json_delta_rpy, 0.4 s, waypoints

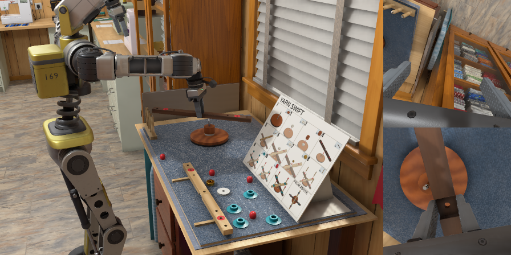R 510 -105 138, 10 -9 -99, -69 -72 0, 30. L 324 340 437, 26 0 -97, 0 100 0, 110. Base. Camera -227 -1614 778, 38 84 -39, 90 -43 -2

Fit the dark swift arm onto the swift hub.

{"right": {"position": {"x": 31.1, "y": 1.5, "z": -4.6}, "grip": 0.00}, "left": {"position": {"x": -0.1, "y": 0.0, "z": 0.0}}, "base": {"forward": -0.1, "left": 0.0, "turn_left": 0.0}}
